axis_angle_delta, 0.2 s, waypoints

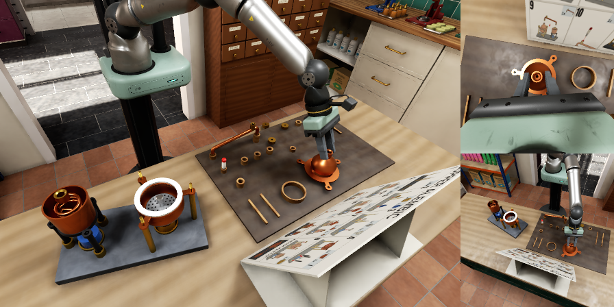R 746 348 94, 46 12 -88, 26 -96 0, 32. Base. Camera 1053 -181 588, -61 39 -69, 51 86 4

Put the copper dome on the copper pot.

position: 0.0 0.0 0.0; gripper: 0.0
